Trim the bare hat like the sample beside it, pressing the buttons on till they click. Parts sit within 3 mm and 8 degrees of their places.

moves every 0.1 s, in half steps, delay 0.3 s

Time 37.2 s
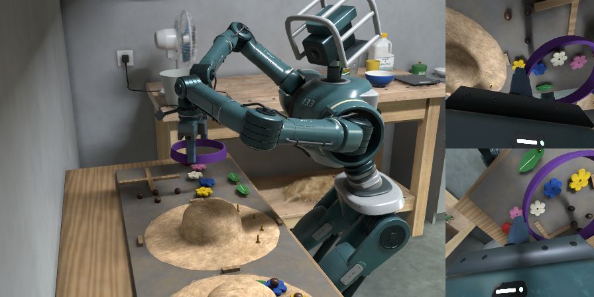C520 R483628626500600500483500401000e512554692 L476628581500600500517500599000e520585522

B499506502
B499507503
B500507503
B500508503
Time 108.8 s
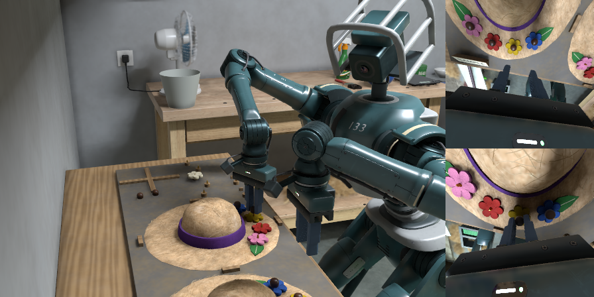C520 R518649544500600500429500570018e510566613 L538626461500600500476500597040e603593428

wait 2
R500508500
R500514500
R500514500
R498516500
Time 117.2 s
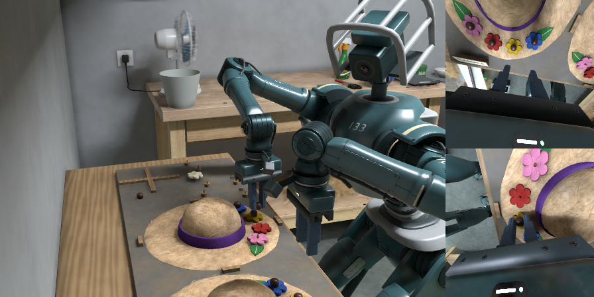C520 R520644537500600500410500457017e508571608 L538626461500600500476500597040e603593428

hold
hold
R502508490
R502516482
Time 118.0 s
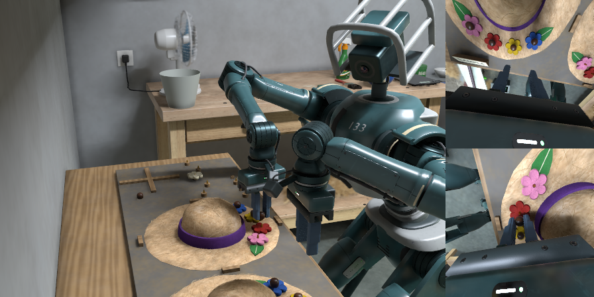C520 R521647530500600500410500457017e508572601 L538626461500600500476500597040e603593428

R500510500
hold
hold
R500500500
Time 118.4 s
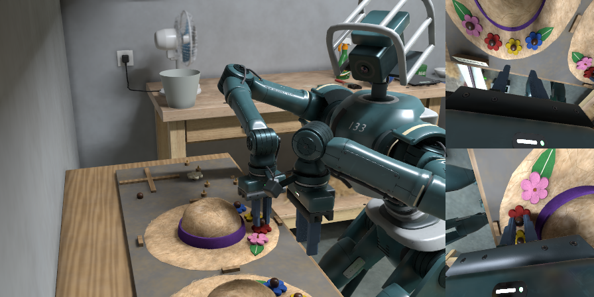C520 R521650529500600500410500457017e508574600 L538626461500600500476500597040e603593428

R500502500
R500508500
R500514500
R500514500
R500518500
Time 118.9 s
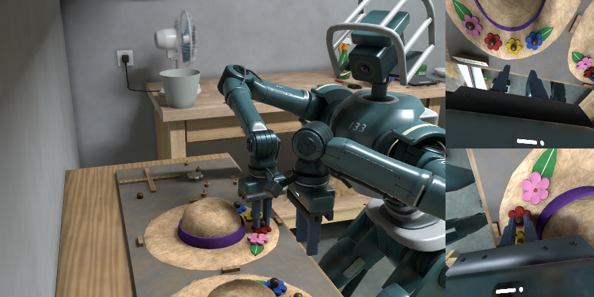C520 R521651529499600500410499457017e508574600 L538626461500600500476500597040e603593428

hold
hold
R500510500
R500504500
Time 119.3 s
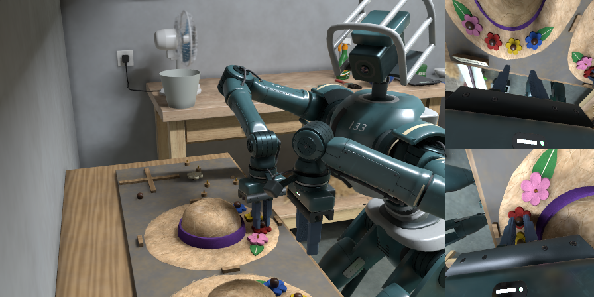C520 R521652529499600500410499457018e508575600 L539626461500600500476500597040e603593428

hold
hold
R500500500
hold
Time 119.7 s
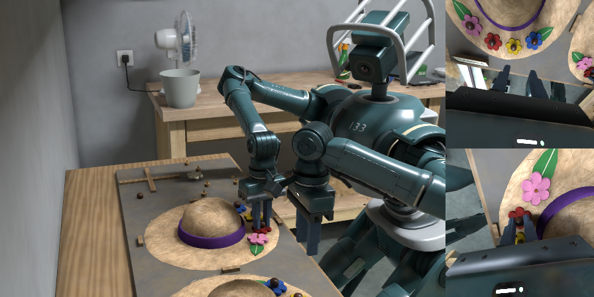C520 R521652529499600500410499457018e508575600 L539626461500600500476500597040e603593428

hold
hold
R500500500500500500527
hold
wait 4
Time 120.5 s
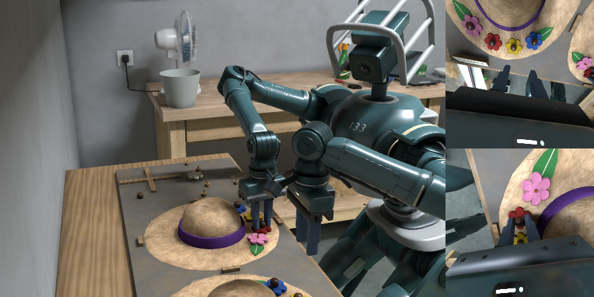C520 R521652529499600500410499457027e508575600 L538626461500600500476500597040e603593428

hold
R500488500
R500472500
R498456498500506500500
R498448491500516500500
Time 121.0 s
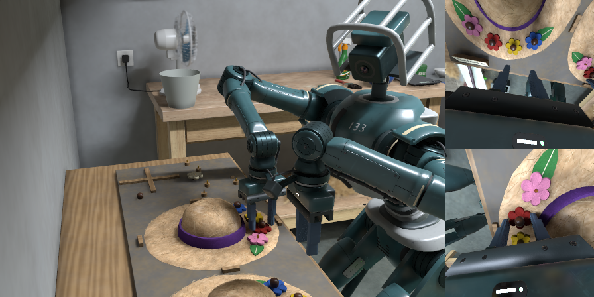C520 R521652529499600500410499457045e508575600 L538626461500600500476500597040e603593428

R497458460500536500500
R495478425500556498500
R486498407500566498500
R478512407500564500500
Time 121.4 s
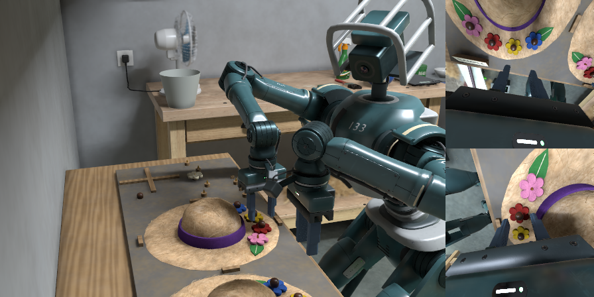C520 R521644529499600500407499462045e509571600 L538626461500600500476500597040e603593428

R476518425500550500500
R481516448500532500500
R488512473
R496506491498504502500
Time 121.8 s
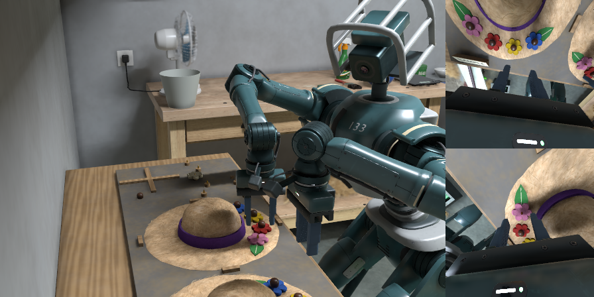C520 R518642509500600500400500509045e515574581 L538626461500600500476500597040e603593428

hold
hold
R500514498
R500530498
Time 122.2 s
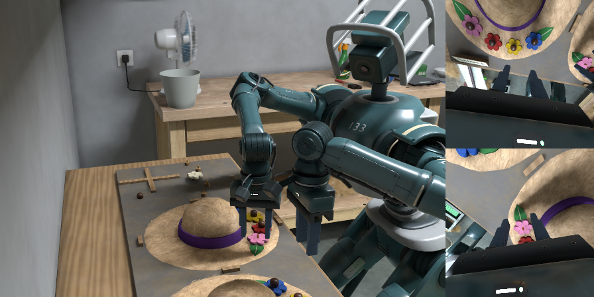C520 R516644504500600500402500519045e516575578 L538626461500600500476500597040e603593428

R500536498
R500532500500498500500
R500528500
R500524500
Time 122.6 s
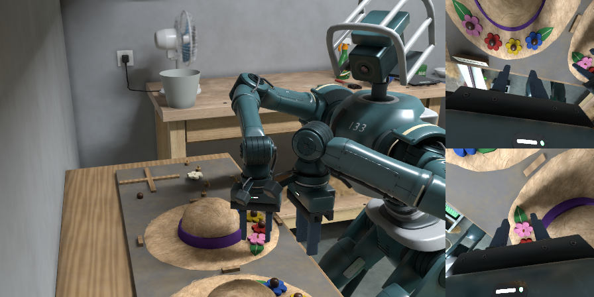C520 R516648504500600500402500519045e516578577 L538626461500600500476500597040e603593428

R500514500
hold
hold
R500500500
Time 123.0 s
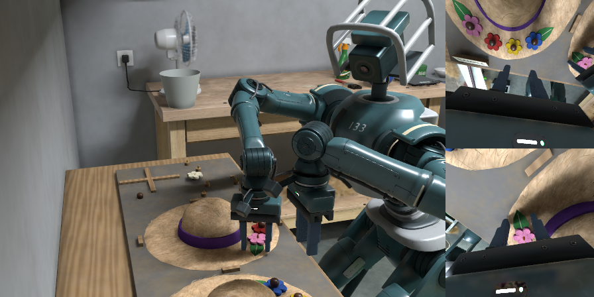C520 R516653504500600500402500518045e515580576 L538626461500600500476500597040e603593428

R500500500500500500485
hold
hold
hold
R500500500500502500500
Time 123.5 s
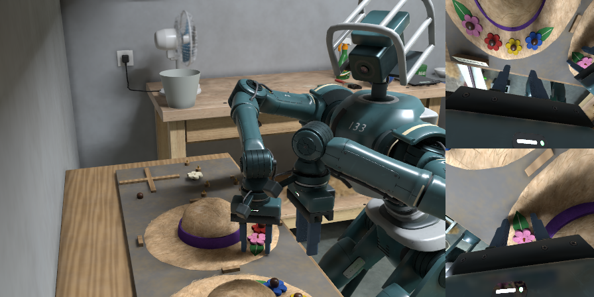C520 R516654504500600500402500518042e515580576 L538626461500600500476500597040e603593428

R496500501500512500500
R491500502500524500500
R487500503500534500500e504490501
R487500505500538500500
